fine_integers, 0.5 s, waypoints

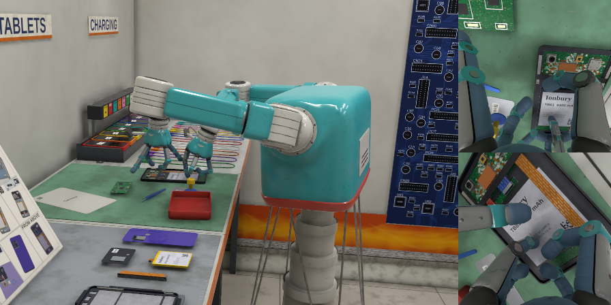R 408 48 820, 35 13 -93, -88 -31 -37, 6, tips 0 0 123, 19 0 91, 0 19 91, -19 0 91. L 481 121 849, 3 -1 -100, 94 -34 3, 23, tips 0 23 111, 93 0 112, 0 -14 111, -96 0 108. Base. Camera -283 1464 1303, 35 -90 -25, -93 -38 4
40755,4770,81956,-23005,16216,-3080,605,0,-32,12284,1937,0,9124,0,1913,9120,-1935,0,9126,48069,12087,84921,25588,17882,284,2306,0,2270,11127,9262,0,11169,0,-1376,11140,-9633,0,10832,0,0,0

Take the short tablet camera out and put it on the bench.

40703,4539,80723,-23165,16334,-3004,743,0,-117,12477,1899,0,9174,0,1972,9149,-1897,0,9176,50852,9993,83773,28388,13080,66,1466,0,1743,11028,9607,0,10807,0,-1224,11031,-9586,0,10804,1,0,0
